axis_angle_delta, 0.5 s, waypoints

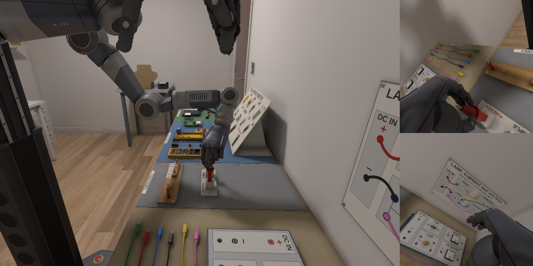R 489 -258 489, 0 0 -100, 100 0 0, 96, tips 15 -12 123, 21 106 124, 4 106 125, -13 107 122, -28 104 102. L 510 125 109, 0 0 -100, 39 92 0, 17, tips 15 -30 124, 24 -62 125, 6 -62 125, -10 -43 57, -22 -41 52. Base. Camera 548 -510 482, -11 92 -38, 99 12 0

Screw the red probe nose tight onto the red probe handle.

right position: -0.1 0.0 0.1; rotation: -0.97 -0.18 -0.16 0.1
left position: -0.2 0.0 0.1; rotation: 0.00 0.00 1.00 65.8; gripper: 2.0; thumb: 0.0 0.2 0.1; index: 0.0 -0.3 0.0; middle: 0.0 -0.2 0.0; ring: 0.0 0.2 0.6; little: 0.1 0.1 0.4
base: 0.0 0.0 0.0
